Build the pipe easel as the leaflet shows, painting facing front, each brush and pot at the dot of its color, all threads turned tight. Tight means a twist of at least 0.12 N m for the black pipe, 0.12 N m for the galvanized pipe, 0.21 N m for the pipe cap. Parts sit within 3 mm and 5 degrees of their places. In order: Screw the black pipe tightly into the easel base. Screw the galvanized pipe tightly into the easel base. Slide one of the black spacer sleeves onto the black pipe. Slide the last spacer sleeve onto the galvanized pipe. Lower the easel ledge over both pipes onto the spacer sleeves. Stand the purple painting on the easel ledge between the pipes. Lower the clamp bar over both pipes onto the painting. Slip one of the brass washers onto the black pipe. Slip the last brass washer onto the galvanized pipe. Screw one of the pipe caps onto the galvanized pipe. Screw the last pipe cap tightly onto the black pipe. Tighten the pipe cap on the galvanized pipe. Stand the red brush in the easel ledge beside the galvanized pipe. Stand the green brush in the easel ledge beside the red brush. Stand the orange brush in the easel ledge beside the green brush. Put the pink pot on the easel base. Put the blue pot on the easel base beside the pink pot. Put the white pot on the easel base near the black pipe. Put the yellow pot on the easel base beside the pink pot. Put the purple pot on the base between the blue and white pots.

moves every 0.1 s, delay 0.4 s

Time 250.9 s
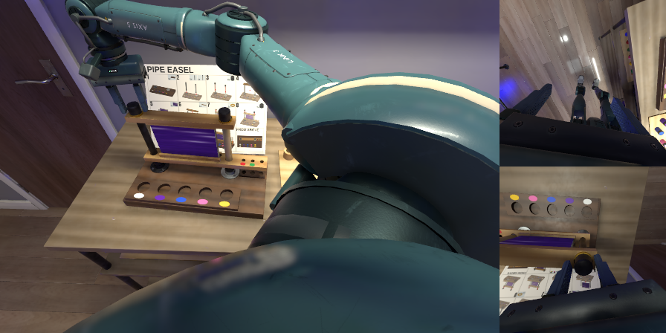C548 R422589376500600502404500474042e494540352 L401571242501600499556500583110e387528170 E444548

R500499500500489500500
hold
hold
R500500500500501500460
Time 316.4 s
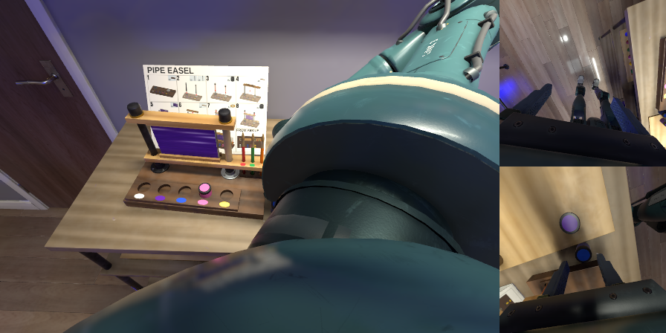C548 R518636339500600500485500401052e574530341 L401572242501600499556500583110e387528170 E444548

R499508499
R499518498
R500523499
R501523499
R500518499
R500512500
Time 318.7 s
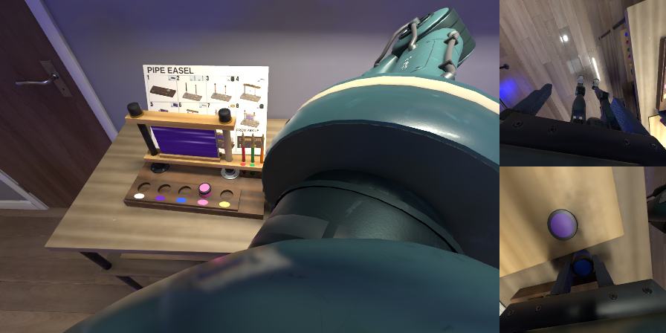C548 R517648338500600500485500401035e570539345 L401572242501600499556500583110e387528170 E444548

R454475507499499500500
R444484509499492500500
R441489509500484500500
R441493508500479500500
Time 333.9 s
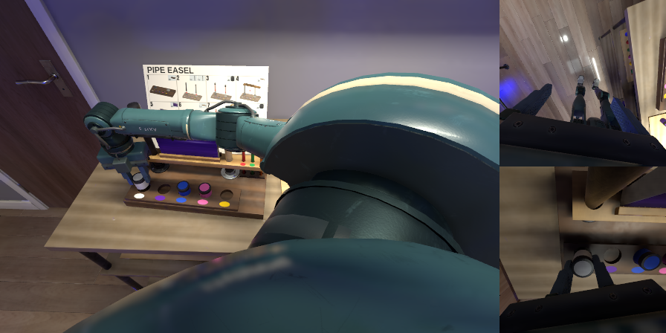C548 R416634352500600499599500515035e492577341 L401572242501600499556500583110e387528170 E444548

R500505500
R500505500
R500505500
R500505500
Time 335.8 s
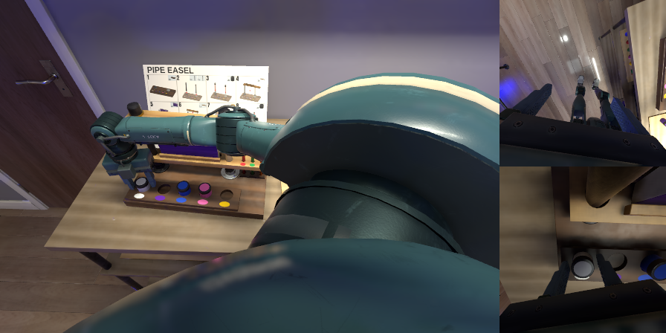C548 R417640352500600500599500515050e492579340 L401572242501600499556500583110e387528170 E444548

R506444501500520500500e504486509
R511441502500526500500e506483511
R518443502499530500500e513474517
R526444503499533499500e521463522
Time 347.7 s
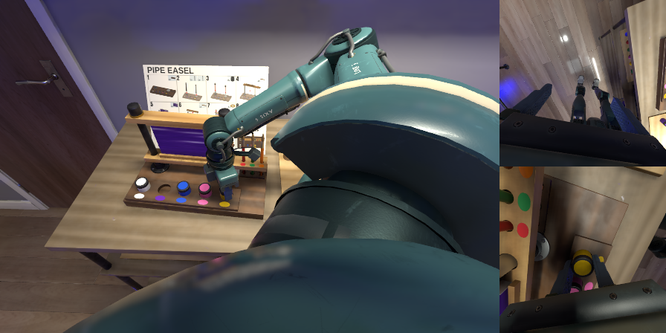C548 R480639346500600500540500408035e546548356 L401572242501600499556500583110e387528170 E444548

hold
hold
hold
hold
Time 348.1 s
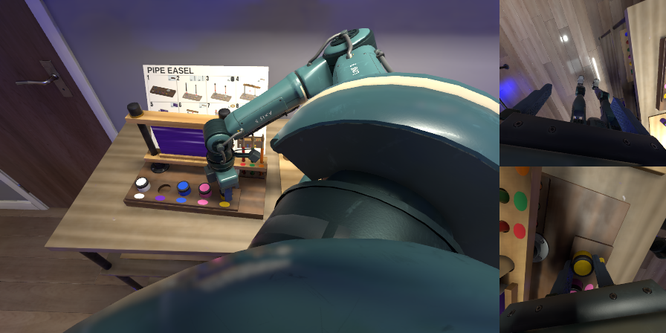C548 R480640346500600500540500408035e545548356 L401572242501600499556500583110e387528170 E444548

R500500500
hold
hold
R500490500
R503479500
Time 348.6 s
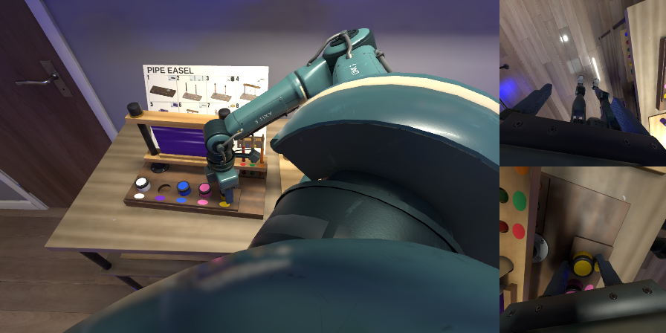C548 R480640346500600500540500408050e545549356 L401572242501600499556500583110e387528170 E444548

R515476498500502500500
R530479496500506500500
R545486494500510500500
R555495493500513500500
R560500492499515500500
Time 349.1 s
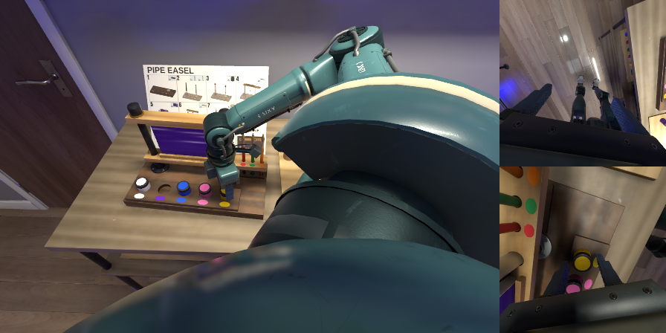C548 R481635346500600500539500408050e548547355 L401572242501600499556500583110e387528170 E444548

R560500492499516500500e555491456
R558501493500515499500e549491452
R552503494500513500500e539489453
R543505494500510500500e527489461
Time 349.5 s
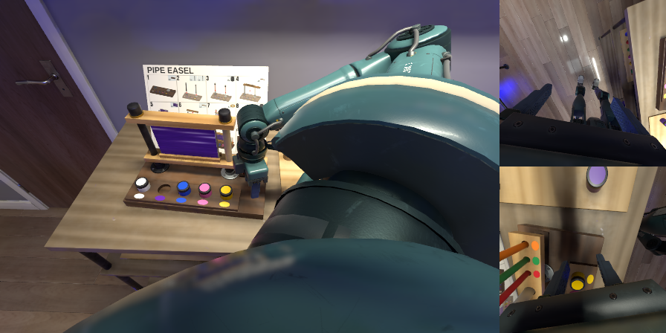C548 R502630343500600500524500403050e568544346 L401572242501600499556500583110e387528170 E444548

R535506495500507499500e519490470
R522507497500504499500e509495484
R512507499e503498494
R506505500
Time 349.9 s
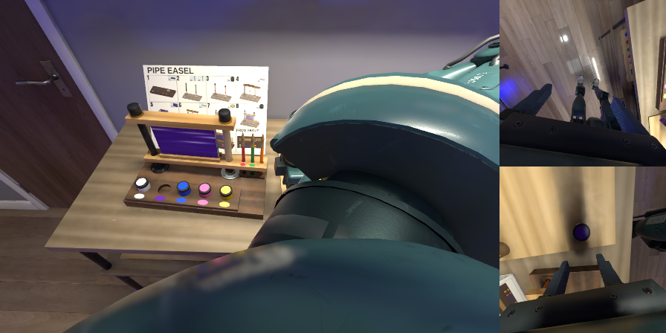C548 R526631340499600500502500400050e589540326 L401572242501600499556500583110e387528170 E444548

hold
hold
hold
hold
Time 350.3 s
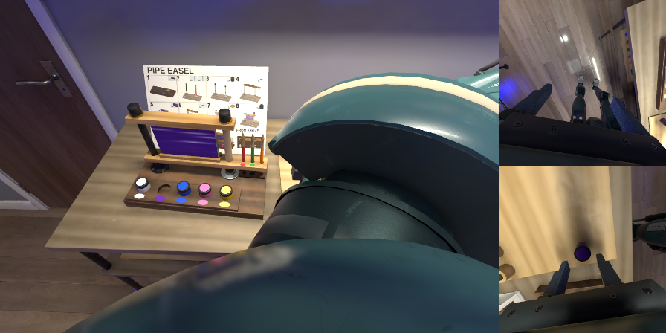C548 R535634339500600500497500400050e594537317 L401572242501600499556500583110e387528170 E444548

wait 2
R499508500
R499518500
R500523501
R500523501501500500500
R500518500e491500515
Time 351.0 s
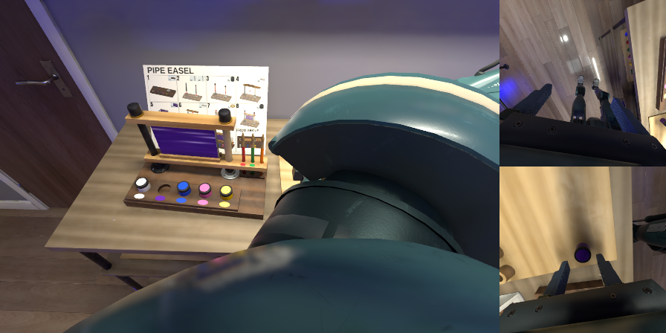C548 R535634339500600500497500400050e595537317 L401572242501600499556500583110e387528170 E444548

R500511500e492498512
R501505500
hold
R500500499
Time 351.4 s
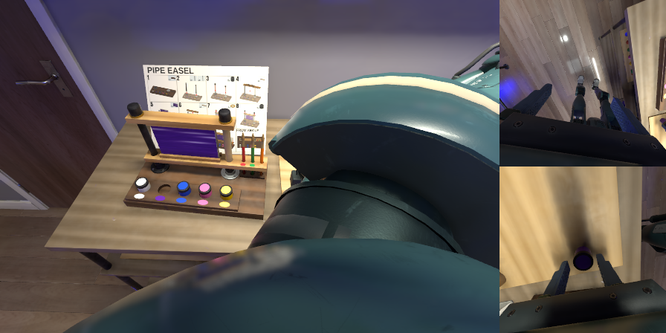C548 R535643339500600500497500400050e591539323 L401572242501600499556500583110e387528169 E444548

hold
R500500500500500500460
R500500500500500500460
R500500500500500500460
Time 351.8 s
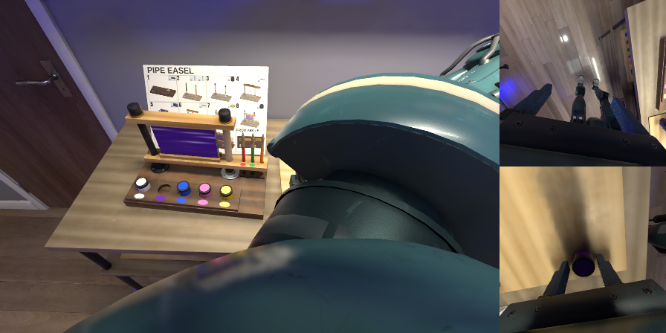C548 R535646339500600501497501400050e589539326 L401572242501600499556500583110e387528170 E444548

R500500500500500500463
hold
hold
R500488500
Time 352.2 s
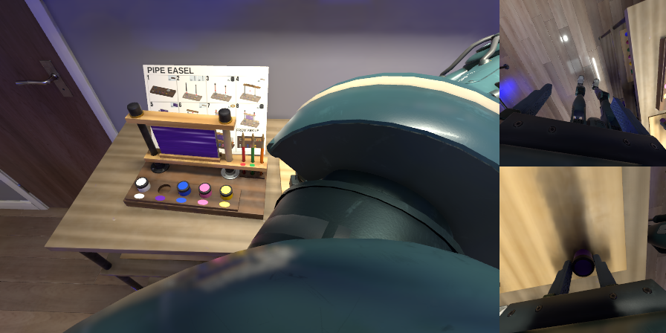C548 R535646339500600501497501400037e589539326 L401572242501600499556500583110e387528170 E444548

R498475500
R489462496500501500500
R478456492e507498488
R463464486500501500500
R450478482
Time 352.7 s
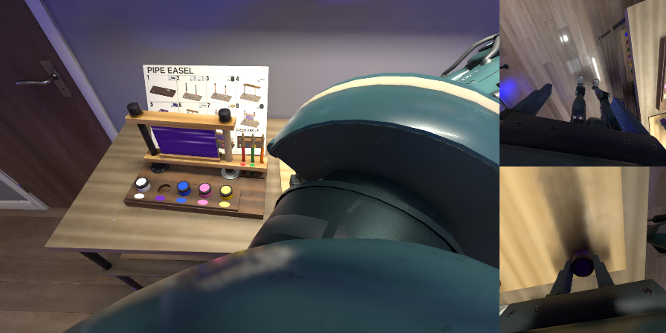C548 R535644339500600501497501400035e590538325 L401572242501600499556500583110e387528169 E444548

R442490483499501500500
R438497487
R438500494500502500500
R439500501
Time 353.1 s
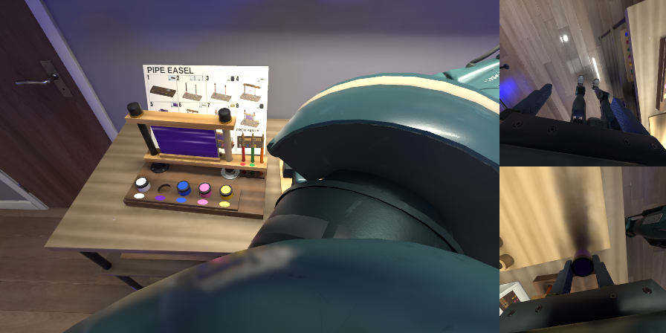C548 R526627335500600501496501400035e591537322 L401572242501600499556500583110e387528170 E444548

R439499508500501501500
R439499514500501501500e439503523
R440500518500502501500e442500516
R441500521e446501510
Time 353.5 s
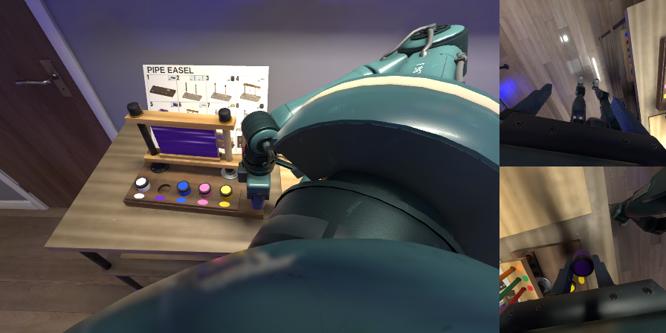C548 R499625330500600501494501400035e568544346 L401572242500600499556500583110e387528169 E444548

R442501522500501501500e448503505
R443502523e449503501
R445505523500501501500e451504498
R450508521
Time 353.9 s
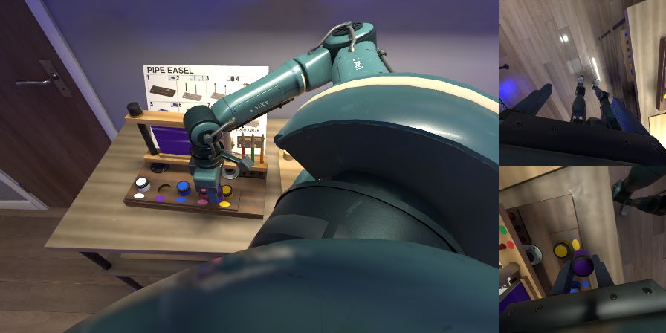C548 R472624335500600501491501400035e541546357 L401572242500600499556500583110e387528170 E444548

R459511518501501500500
R470514513
R482515509
R493513505
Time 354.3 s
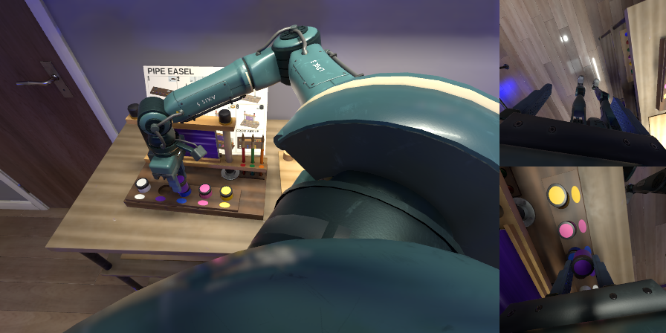C548 R447626345500600500490500401035e518548358 L401573242500600499556500583110e387528170 E444548

R499508502
hold
hold
hold
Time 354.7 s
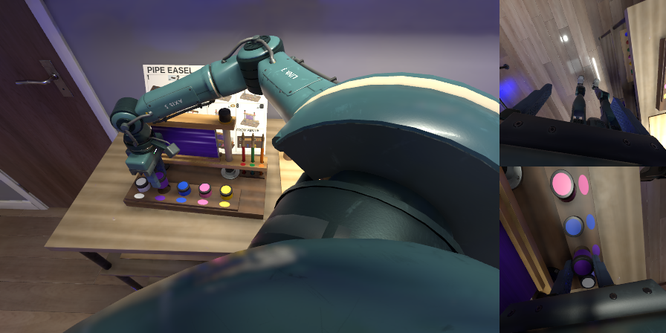C548 R432630351500600501489501401035e504551355 L401572242500600499556500583110e387528170 E444548

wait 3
R501501500
R501503500
R500505500
R500506499
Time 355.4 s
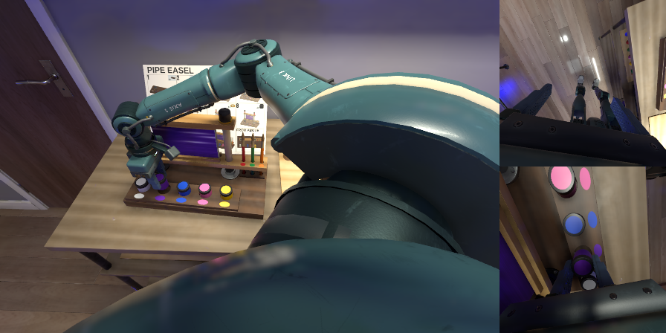C548 R432632351500600501489501401035e504552355 L401572242501600499556500583110e387528170 E444548

R500506499
R500505500
R500505500
R500505500
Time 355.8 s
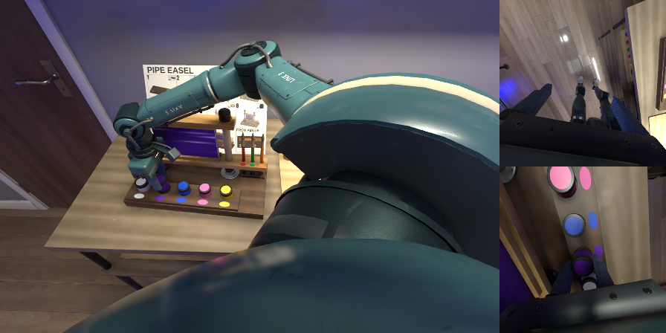C548 R432634351500600501489501401035e503553355 L401572242501600499556500583110e387528170 E444548

R500505500
R500505500
R500505500
R500505500
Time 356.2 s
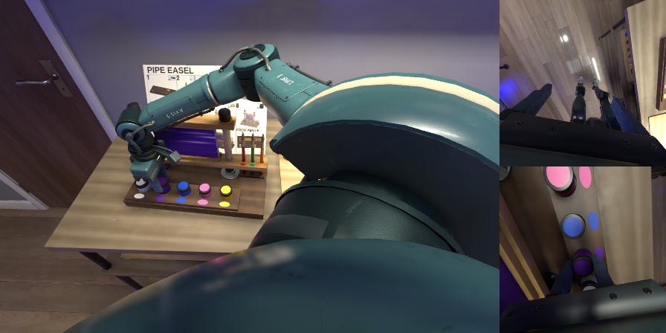C548 R432637351500600501489501401035e503554354 L401572242501600499556500583110e387528170 E444548

R500504500
hold
hold
R500501500500500500515
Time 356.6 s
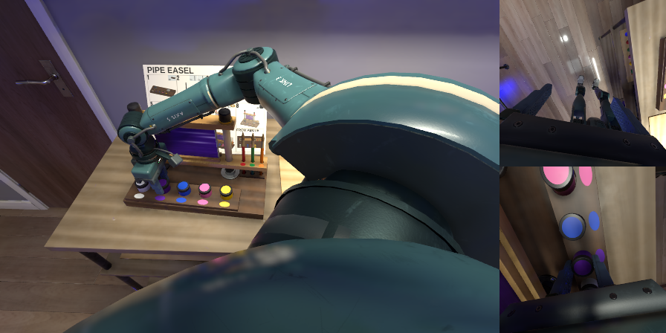C548 R432639351500600501489501401035e503555354 L401572242501600499556500583110e387528170 E444548

hold
hold
hold
hold
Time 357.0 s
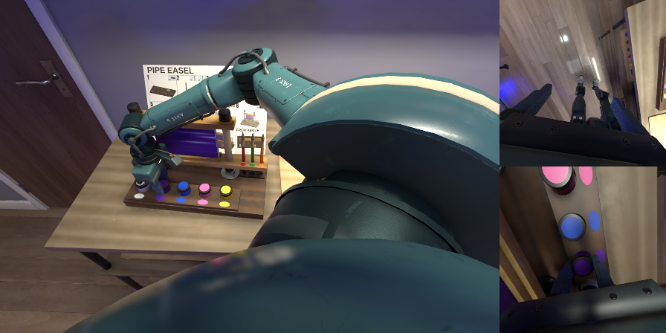C548 R432639351500600501489501401036e502556354 L401572242501600499556500583110e387528170 E444548

hold
R500490500
R501479500
R500467500
R500459499
R500454497
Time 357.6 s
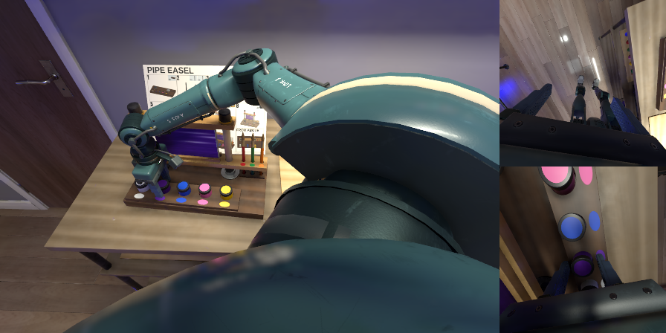C548 R432640351500600501489501401050e502556354 L401572242501600499556500583110e387528170 E444548

R500451494
R499451491e504477503
R499452488e500476500
R498454485
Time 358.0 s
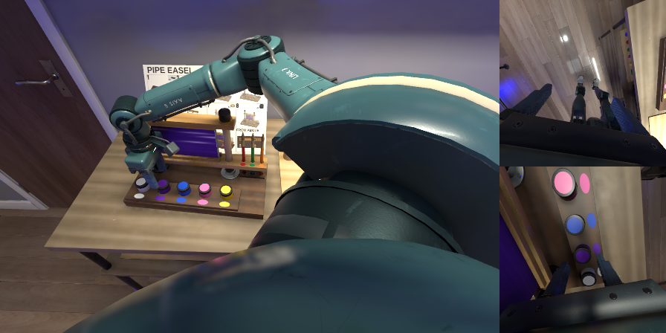C548 R432626351500600501489501401050e505550356 L401572242501600499556500583110e387528170 E444548

R498456483
R498463484
R499470487
R499480491
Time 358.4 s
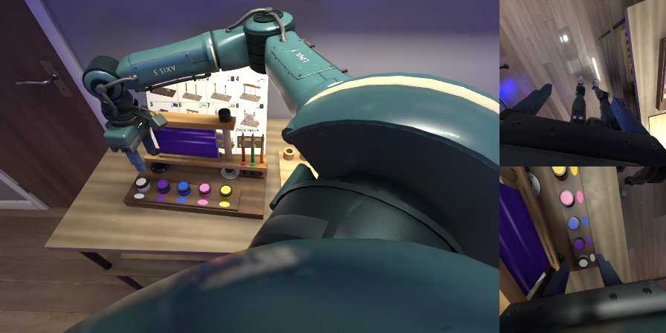C548 R432605347499600501489501401050e507540356 L401572242501600499556500583110e387528170 E444548

R499487494
R500494497
hold
hold
